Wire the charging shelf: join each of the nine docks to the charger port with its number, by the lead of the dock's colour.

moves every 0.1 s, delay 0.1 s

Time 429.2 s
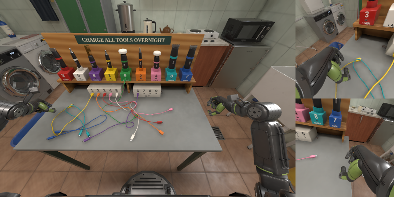C546 R582611336458589516528496596017t517525607i517569607m506544574r490540566l479539560e600615244 L355617344523591535579504439017t517475606i517431607m507457574r490460566l478461559e366576234 E500546

hold
hold
hold
hold
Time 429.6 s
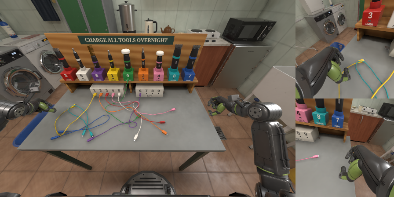C546 R582612336458589516529496596017t517525607i517569607m506544574r490540566l479539560e599615244 L355616344522591535579504439017t517475606i517431607m507457574r490460566l478461559e365576234 E500546

hold
hold
hold
hold
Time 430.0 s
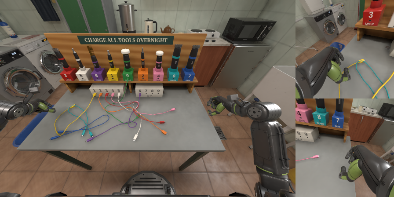C546 R582611336458589516528496596017t517525607i517569607m506544574r490540566l479539560e600615244 L354616344522591535579504439017t517475606i517431607m507457574r490460566l478461559e366576234 E500546

L505504508500497500500
L507511516500494500500
L509515523500492501500
L512518527500491501500
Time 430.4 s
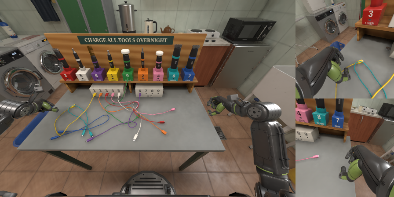C546 R582611336458589516528496596017t517525607i517569607m506544574r490540566l479539560e600615244 L356620348520591536583504444017t517475606i517431607m507457574r490460566l478461559e367580241 E500546

L511515524500493501500
L509510517500495501500
L505504508500497500500
L502500502
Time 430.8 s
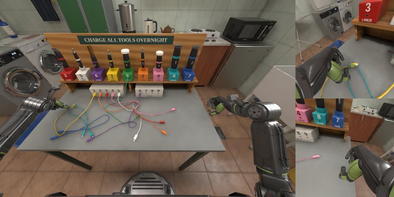C546 R582611336458589516528496596017t517525607i517569607m506544574r490540566l479539560e600615243 L360626357516591538588504453017t517475606i517431607m507457574r490460566l478461559e373590250 E500546

hold
hold
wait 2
L500498499
hold
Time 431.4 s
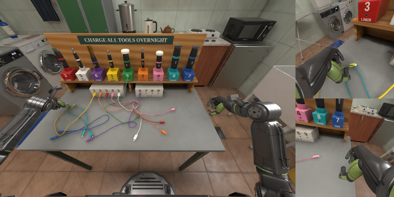C546 R582611336458589516528496596017t517525607i517569607m506544574r490540566l479539560e600615244 L360626358516591538588504453017t517475606i517431607m507457574r490460566l478461559e373590251 E500546

L500498499
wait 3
Lt498511503i498488504
Lt498515512i498481517
Lt498518517i499484517
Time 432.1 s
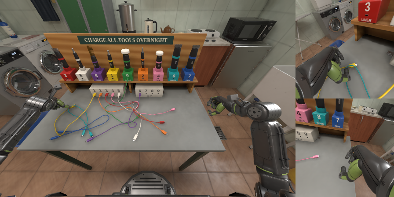C546 R582611336458589516528496596017t517525607i517569607m506544574r490540566l479539560e600615244 L360626358516591538588504453031t516484611i515420615m507457574r490460566l478461559e373589250 E500546

Lt502512514
Lt500507507i500497503
Lt499502502
Lt499501500
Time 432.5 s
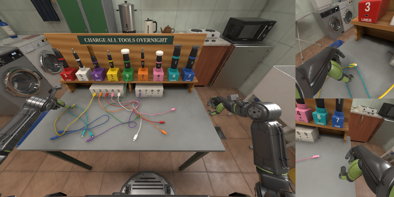C546 R582611336458589516528496596017t517525607i517569607m506544574r490540566l479539560e600615244 L360626358516591538588504453048t516496625i515410626m507457574r490460566l478461559e373589250 E500546

Lt499501500
L497499499501501501500
L491499499502504503500
L484499498502507504500
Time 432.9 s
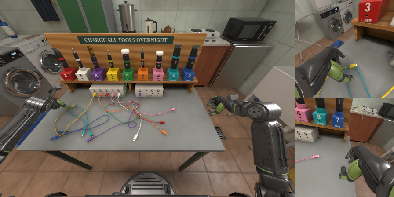C546 R582611336458589516528496596017t517525607i517569607m506544574r490540566l479539560e600615244 L358626358515591539587507451049t515497625i515409626m507457574r490460566l478461559e372589249 E500546

L480500497503509504500
L480501498503508504500
L484502498503506504500
L490504499502504503500
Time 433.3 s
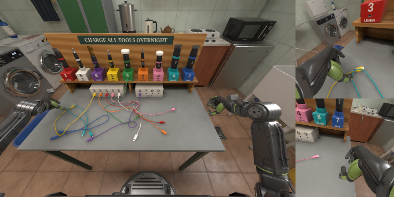C546 R582611336458589516528496596017t517525607i517569607m506544574r490540566l479539560e600615244 L350627357514590541580514441049t515497625i515409626m507457574r490460566l478461559e370586246 E500546

L497508499501502501500
L500511499
L501512499
L503508502
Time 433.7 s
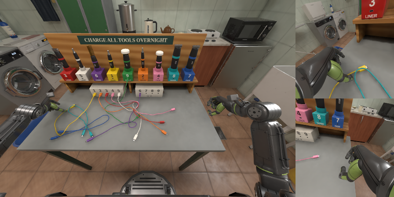C546 R582611336458589516528496596017t517525607i517569607m506544574r490540566l479539560e600615244 L348632357514590541579515440049t515497625i515409626m507457574r490460566l478461559e371588246 E500546

L506503507
L509499510
L510498511
L510499511
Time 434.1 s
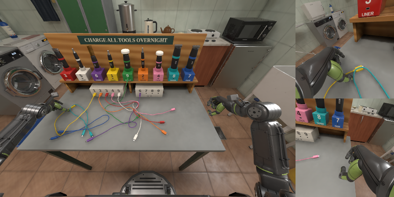C546 R582611336458589516528496596017t517525607i517569607m506544574r490540566l479539560e600615244 L351633361514590541579515440049t515497625i515409626m507457574r490460566l478461559e373591250 E500546

L510498511
L510499510
L510499510
L510499510
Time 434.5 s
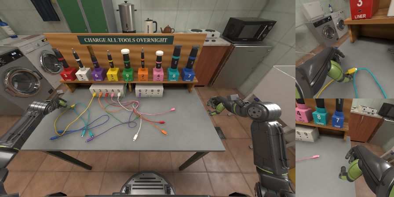C546 R582611336458589516528496596017t517525607i517569607m506544574r490540566l479539560e600615244 L356633366514590541579515440049t515497625i515409626m507457574r490460566l478461559e376593255 E500546

L509498510
L510498511
L510499511
L509499510
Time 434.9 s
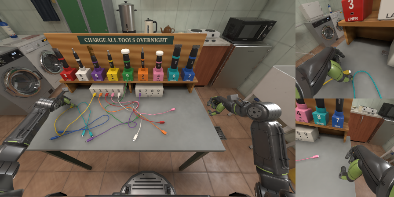C546 R582611336458589516528496596017t517525607i517569607m506544574r490540566l479539560e600615244 L360633371514590541579515440049t515497625i515409626m507457574r490460566l478461559e379595259 E500546

L509499509
L507494507
L502485501
L497482492500501499500t501495496i500507491
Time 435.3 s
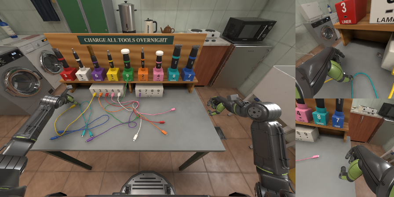C546 R582612335458589516528496596017t517525607i517569607m506544574r490540566l479539560e600615243 L362630374514590541579515440049t515497625i515409626m507457574r490460566l478461559e380596262 E500546

L494486484498502498500t501489488i500511484e486486486
L494492479497502497500t500489483i501510483
L493496477497502497500t500491486i502509490
L494498478497502496500t501491492i502508496
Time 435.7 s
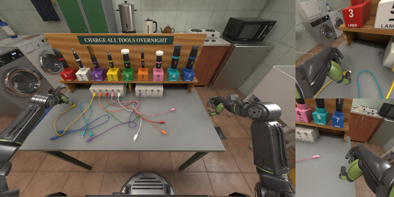C546 R582612336458589516528496596017t517525607i517569607m506544574r490540566l479539560e600615244 L360627366519591537577510437030t516484609i516423608m507457574r490460566l478461559e374590255 E500546

L494497480497502496500t500498497i500503499
L496497485t500496499i500501500
L499498493499501499500t500498499i500502499m500500499
L501499498t500497500i500502500m499500500
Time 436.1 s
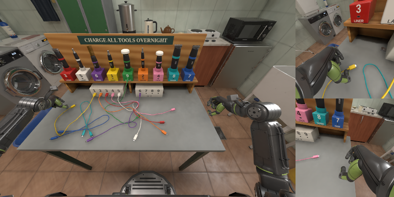C546 R582612336458589516528496596017t517525607i517569607m506544574r490540566l479539560e600616244 L358626360523591534576505436022t516479606i517427607m507457574r490460566l478461559e371587250 E500546

Li500503499
Lt500495499i501507499m500500497r500500497l501500498
Lt500499500i500501500m501500500r500500501l501500500
Lt501495499i501504499m501500499r500500499l500500499
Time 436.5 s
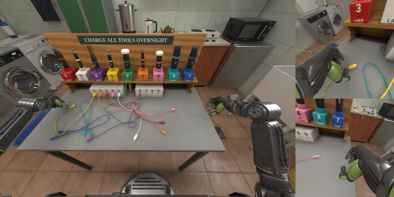C546 R582612336458589516528496596017t517525607i517569607m506544574r490540566l479539560e600615244 L358626359523591534576504435015t516475606i517433606m506457572r490460564l479461558e371587250 E500546

Lt501500500i500500501m500500502r500500502l500500501
Lt501496499i501505499m500500499r500500499l500500499
Lt500502501i499498501m500500501r500500501l500500501
hold
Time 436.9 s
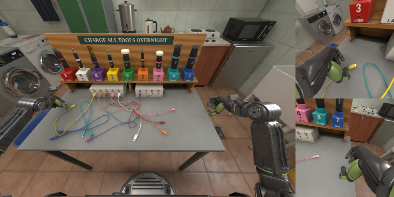C546 R582612336458589516528496596017t517525607i517569607m506544574r490540566l479539560e600615244 L358626359523591534576504435012t517473605i518435606m507457573r490460565l479461558e371587250 E500546

Li499496501
Lt500501500
L502503501500499500500t500498500i500502500
L505511505500497500500t501495498i501506498m500500498r500500498l501500499
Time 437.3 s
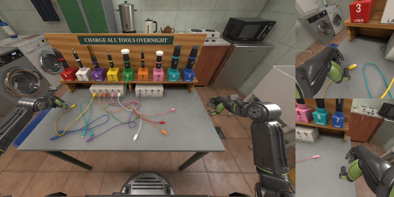C546 R582612336458589516528496596017t517525607i517569607m506544574r490540566l479539560e600615244 L358627360523591534577504436016t517475606i517431607m507457574r490460566l478461559e372587251 E500546

L507517508500496500500t500498499i500502499m499500500r499500500l501500500
L507518509500497500500t500500501i500499501r500500501
L505516506500497500500t500502501m500500502r500500501l500500501
L503512503
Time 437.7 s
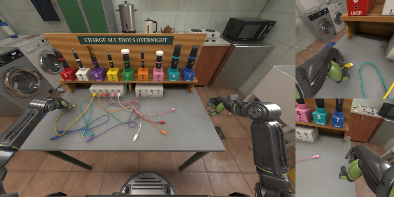C546 R582612336458589516528496596017t517525607i517569607m506544574r490540566l479539560e600615243 L360635363522591535580504440013t517473606i517433608m506457574r490460566l479461559e376593255 E500546

L502510500
L501509499
L501508499
hold
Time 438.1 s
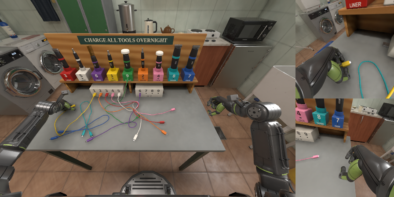C546 R582612336458589516528496596017t517525607i517569607m506544574r490540566l479539560e600615244 L361639364522591535580504440014t517474606i517433608m506457575r490460566l479461560e377595255 E500546

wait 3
Lt500496501i501505500
hold
Li500505500
Lt499497500i500505500
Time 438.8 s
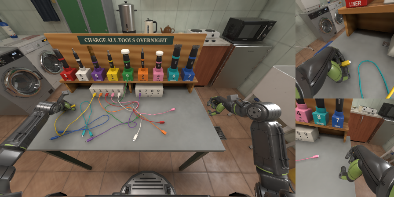C546 R581612336458589516528496596017t517525607i517569607m506544574r490540566l479539560e599616244 L361639364522591535580504440009t518471606i518437608m506457575r490460566l479461560e377595255 E500546

Li500505500
Lt500498500i501505500
Lt499497501i500501500
Lt501490496i502511494m500500498r500500499l500500499
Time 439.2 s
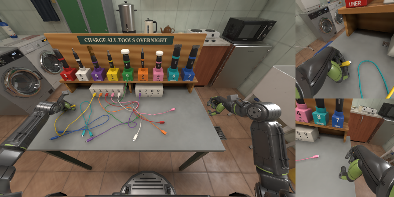C546 R581612336458589516528496596017t517525607i517569607m506544574r490540566l479539560e599616244 L361639364522591535580504440005t518469606i518441609m506457575r490460566l479461560e377595255 E500546

Lt502479488i504521485m500500497r500500497l500500497
Lt504471479i507527476m500500497
L499499499501500500500m500500497r500500497l501500497
L499494499503500498500t504470478i507529475m500500497r500500497l501499498
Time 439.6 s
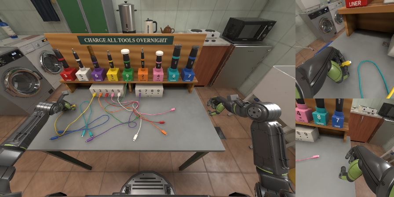C546 R582612336458589516528496596017t517525607i517569607m506544574r490540566l479539560e600616244 L361639364522591535580504440003t519467606i519441608m506457572r490460563l479461557e377595255 E500546

L500487499506500496500m500500497l501499498
L500484499509500493500t502474481i506527478m500500497r500500497l500500498
L500484499511500492500t501478484i505525482m500500497l500500498
L499483499513500491500t501482488i505522486m500500497r500499497l500500498
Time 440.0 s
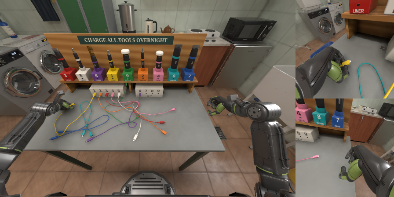C546 R582612336458589516528496596017t517525607i517569607m506544574r490540566l479539560e600615243 L361635364528585544580504441002t519466607i518441609m507457568r490460560l479460554e375594251 E500546

L499483498514500489500t500486491i503518489m500500497r500499497l500499498
L500483498514500488500i503517489m500500497l500499498
L501482498515501488500e495496486
L502478495515502489500m500499498r499499499l500499498e492490484
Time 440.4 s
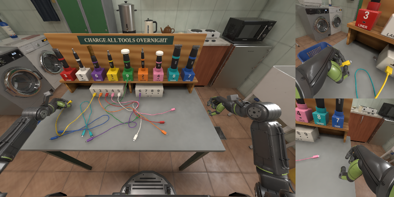C546 R582612336458589516528496596017t517525607i517569607m506544574r490540566l479539560e600616244 L361627364541568560581503441003t519466607i519441609m507457564r490459557l478459552e374593244 E500546

L503473491514504489500e489484482
L504469488513506488500e491486482
L505467487513506488500t501484491i503518488m500499500r500498499e502505483
L505466487513506488500t501486492i503517489e512522487
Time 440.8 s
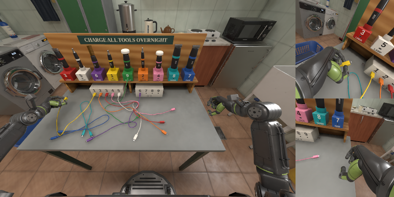C546 R582611336458589516528496596017t517525607i517569607m506544574r490540566l479539560e600615244 L363614361556546569577502436003t518466606i519441609m507456563r490458556l478458550e371590237 E500546

L505469488512506488500t501484491i503518488e515526492
L504480493508504493500t502481488i505521485l500500501
L503492497503502498500
Lt501484490i504518488m500500499
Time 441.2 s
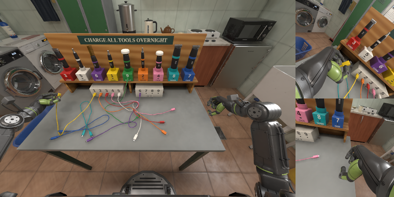C546 R582611336458589516528496596017t517525607i517569607m506544574r490540566l479539560e600615244 L365603357565529570573502432004t518467607i518442609m507455563r490457556l478458551e375597234 E500546

Lt501485491i504516489
Lt500485491
L500499500
L501492497503502497500
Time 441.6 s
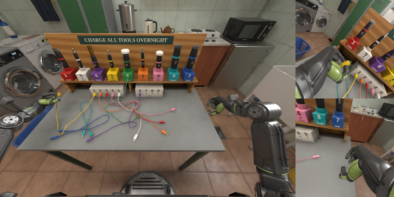C546 R582611336458589516528496596017t517525607i517569607m506544574r490540566l479539560e600615244 L365603357566529570573502431004t519467607i518441609m507455562r490456556l478458551e375597234 E500546

L504479492508504492500
L505469489511506488500
L506466488511507487500
L506466488511507486500
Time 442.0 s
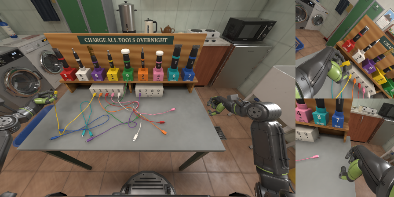C546 R582611336458589516528496596017t517525607i517569607m506544574r490540566l479539560e600615244 L366593353573511568568501427004t518467607i518441609m507455562r490456556l478458551e380603235 E500546

L506467488511507486500m500500501
L507467488510507486500
L508467489510507486500i504517489
L514470491509509487500e505505505
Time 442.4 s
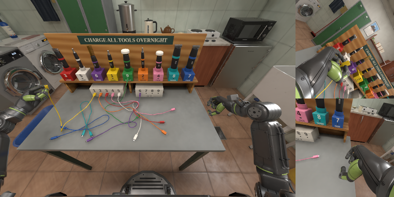C546 R582611336458589516528496596017t517525607i517569607m506544574r490540566l479539560e600615244 L369578347579485559560499420004t518467607i518441609m507455563r490456556l478458551e383607236 E500546

L525475494507513489500
L536484498504515493500
L544493502501517498500
L548499505500518501500
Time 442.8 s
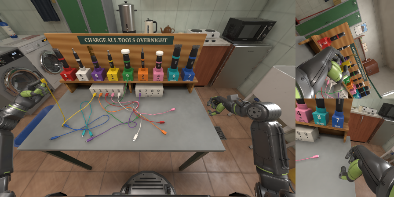C546 R582611336458589516528496596017t517525607i517569607m506544574r490540566l479539560e600615244 L382569345586469541543499410004t518467607i518442609m507455563r490456556l478458551e385609240 E500546

L550502506500517502500
L550504506499516503500t501484490i504518488e500499513
L550504506499514505500e499497513
L543504506499507508500
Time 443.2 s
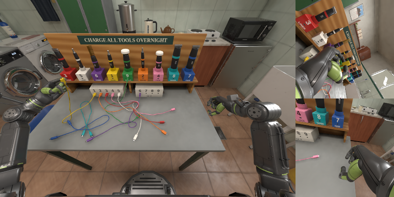C546 R582611336458589516528496596017t517525607i517569607m506544574r490540566l479539560e600615244 L404570347595473518519499402004t518467607i518441609m507455563r490456556l478458551e385608246 E500546

L534506507498497511500t501481488i505521485
L523506506498490512500t502478485i506523482
L514505504498486511500
L508505503497484510500t501481488i505521485m500500499l500500499
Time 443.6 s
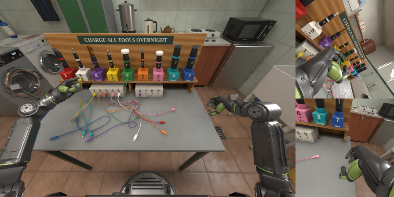C546 R582611336458589516528496596017t517525607i517569607m506544574r490540566l479539560e600615244 L417573350596488524525500403004t518467607i518441609m507455563r490456556l478458551e382606242 E500546

L506504503496484510500t501485491i504517489
L506503503497486509500t500485491
L506501501498491506500l501500500
L507500499499495504500m500500501e490483498
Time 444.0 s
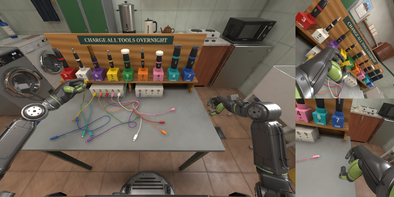C546 R582611336458589516528496596017t517525607i517569607m506544574r490540566l479539560e600615244 L420576352589503545545500411004t518467607i518442609m507455562r490456556l477458550e371589237 E500546

L505501501498494504500e511519501
L502501503498493503500e520534503
L503502503497490505500e528540507
L507504504495487508500
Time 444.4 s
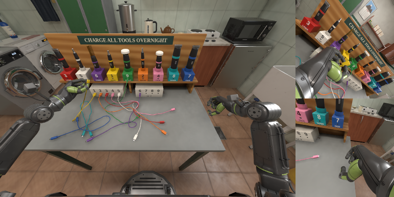C546 R582611336458589516528496596017t517525607i517569607m506544574r490540566l479539560e600615244 L422577353584509553553500415004t518467607i518441609m507455563r490456556l478458550e378601238 E500546

L508504505494485509500
L509504505494484508500t501484490i504518488
L509504505494484508500
L509503505493484508500t502481488i505521485
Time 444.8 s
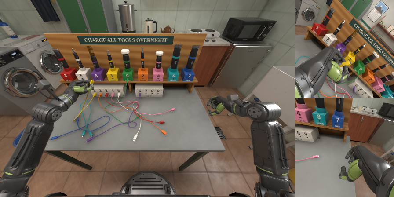C546 R581612336458589516528496596017t517525607i517569607m506544574r490540566l479539560e599615244 L425580356568524569571501429004t518467607i518441609m507455563r490456556l478458550e392614246 E500546

L509504505492485508500m500500499
L509504505492485507500
L509504506491484506500
L509504506491484506500
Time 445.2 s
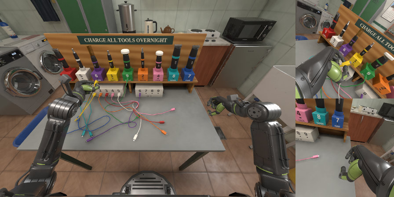C546 R581612336458589516528496596017t517525607i517569607m506544574r490540566l479539560e599615244 L428583359547539579585502448004t518467607i518441609m507455562r490456556l478458550e403618260 E500546

L509505506491485506500t502478485i505523482
L508505505490485505500t503475483i506525480m500500501
L508504505490484504500t502478485i505523482
L508504506490484503500t502481488i504521485e524491532
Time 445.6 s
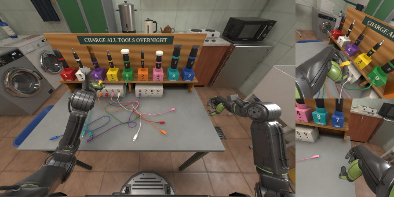C546 R581612336458589516528496596017t517525607i517569607m506544574r490540566l479539560e599615244 L431586362525553581595503469004t518467607i519441609m507455562r490456556l478458550e414617273 E500546

L509505507490485502500m500500499e523489530
L508504507490485502500t501485491i503518488e528489528
L507506508488486502500i503517489e530489525
L506509512486489502500
